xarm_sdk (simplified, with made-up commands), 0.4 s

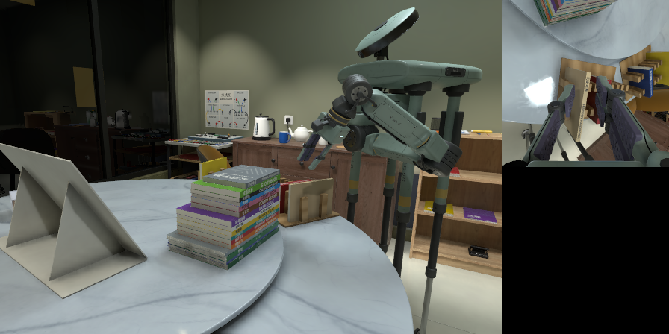R 616 181 200, 22 -49 -84, 18 -83 53, 30. Base. Camera 1203 956 379, -44 -88 -21, -90 45 1
arm.set_servo_cartesian([615.7, 181.1, 200.2, 148.0, -5.3, 15.5])
arm.set_gripper_position(211)
base.move(0.0, 0.0, 0.0)

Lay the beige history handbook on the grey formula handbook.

arm.set_servo_cartesian([573.4, 143.1, 175.2, 165.5, -3.3, 7.9])
base.move(0.1, 0.2, 0.0)
